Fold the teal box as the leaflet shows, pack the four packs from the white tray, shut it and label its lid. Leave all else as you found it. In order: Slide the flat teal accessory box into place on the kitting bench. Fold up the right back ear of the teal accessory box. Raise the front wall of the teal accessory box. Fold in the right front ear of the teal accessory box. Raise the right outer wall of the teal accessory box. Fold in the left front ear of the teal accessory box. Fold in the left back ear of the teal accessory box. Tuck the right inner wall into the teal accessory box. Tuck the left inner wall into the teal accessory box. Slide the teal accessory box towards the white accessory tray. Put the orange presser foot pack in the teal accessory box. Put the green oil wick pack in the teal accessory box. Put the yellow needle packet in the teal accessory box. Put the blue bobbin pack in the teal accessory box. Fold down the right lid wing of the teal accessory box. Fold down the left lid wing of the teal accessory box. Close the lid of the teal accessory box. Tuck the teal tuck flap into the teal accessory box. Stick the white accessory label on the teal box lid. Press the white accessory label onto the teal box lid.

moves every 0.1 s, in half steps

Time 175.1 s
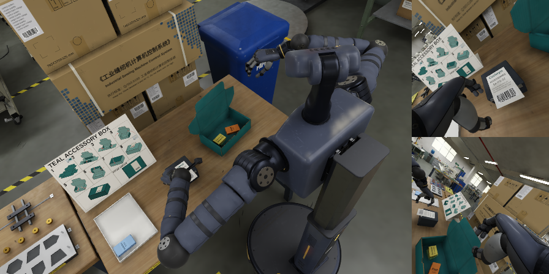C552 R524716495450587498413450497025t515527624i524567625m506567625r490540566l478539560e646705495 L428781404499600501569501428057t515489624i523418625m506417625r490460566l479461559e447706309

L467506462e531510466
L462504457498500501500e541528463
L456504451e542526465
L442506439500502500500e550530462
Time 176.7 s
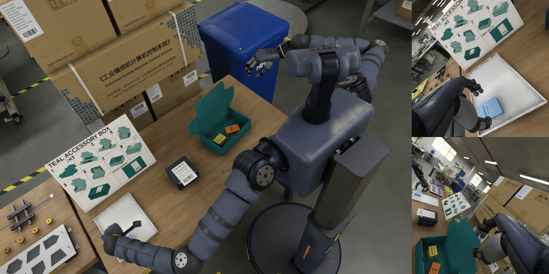C552 R524716495450587499413450497025t515527624i524567625m506567625r490540566l478539560e646705495 L369793349500600500565500424057t515489624i523418625m506417625r490460566l479461559e455722307

hold
hold
L502498499501500502500
hold
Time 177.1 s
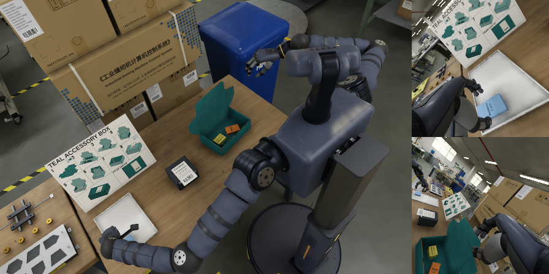C552 R524715495450587499413450497025t515527624i524567625m506567625r490540566l478539560e646705495 L368793347499600500565500424057t515489624i523418625m506417625r490460566l479461559e455723308

hold
hold
hold
hold
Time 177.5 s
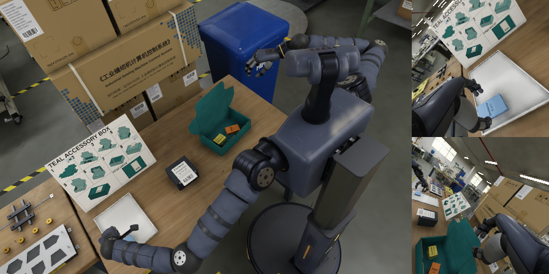C552 R524716495450587498413450497025t515527624i524567625m506567625r490540566l478539560e646705495 L367794347499600500565501424057t515489624i523418625m506417625r490460566l479461559e455723308

Le506520506
Le513538511
Le510536513
hold
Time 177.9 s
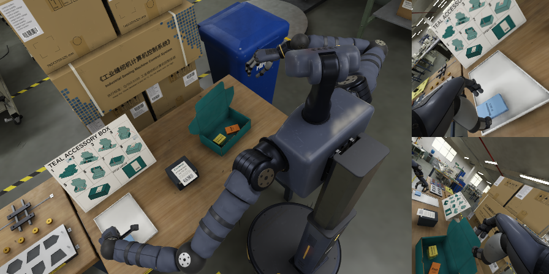C552 R524716495450587498413450497025t515527624i524567625m506567625r490540566l478539560e646705495 L368794347499600500565501424057t515489624i523418625m506417625r490460566l479461559e456729310

hold
hold
L496522500500502500500
L493544500500504500500
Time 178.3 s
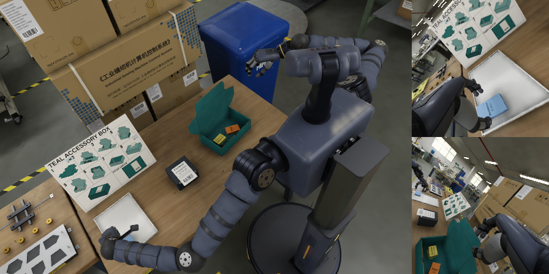C552 R524715495450587499413450497025t515527624i524567625m506567625r490540566l478539560e646705495 L367795347499600500565501424057t515489624i523418625m506417625r490460566l479461559e456730311

L496548500500504500500
L498538501
L500530500
L502526499
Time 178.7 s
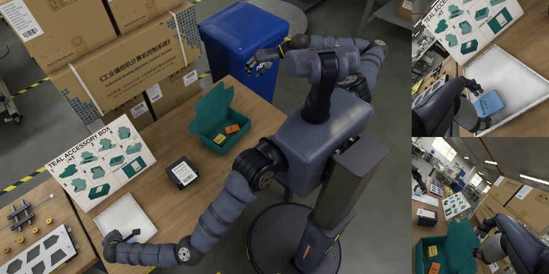C552 R524716495450587498413450497025t515527624i524567625m506567625r490540566l478539560e646705495 L366804347499600500563500423057t515489624i523418625m506417625r490460566l479461559e455734317

L500516500
hold
L500500500
hold
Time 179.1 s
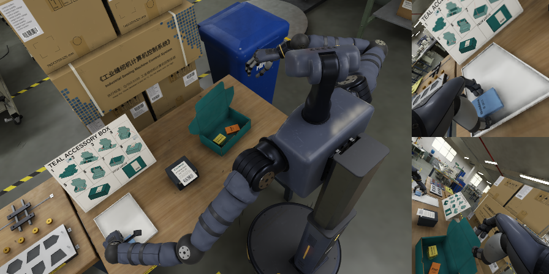C552 R524716495450587498413450497025t515527624i524567625m506567625r490540566l478539560e646705495 L366806348499600500563501423057t515489624i523418625m506417625r490460566l479461559e455735318

Lt500495500i500504500m500504500
Lt500494500i500505500m500505500
L499500503501500497500i500505500m500505500
Lt500496500i500505500m500505500
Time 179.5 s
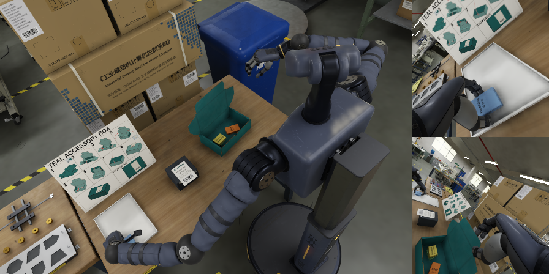C552 R524716495450587498413450497025t515527624i524567625m506567625r490540566l478539560e646705495 L367806348500600500563500423048t515485624i523422625m506422625r490460566l479461559e454735318

Lt500496500i500505500m500505500
Lt500501500i500499500m500505500
Lt500497500i500501500m500501500
Lt500491499i500502500m500502499r500499498l500500499
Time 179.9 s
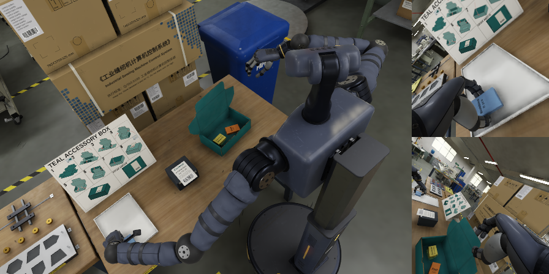C552 R524716495450587498413450497025t515527624i524567625m506567625r490540566l478539560e646705495 L367806348500600500563500423046t515485624i523424625m506425626r490460566l479461559e454735319

L499496498t501486498i500505499m500503498r500500497l501500497
L499478498t501488498m500504498r500500497
L500454500t501488498i499507499m500507498r500500497l501499497
L505430504m500507499r500500497
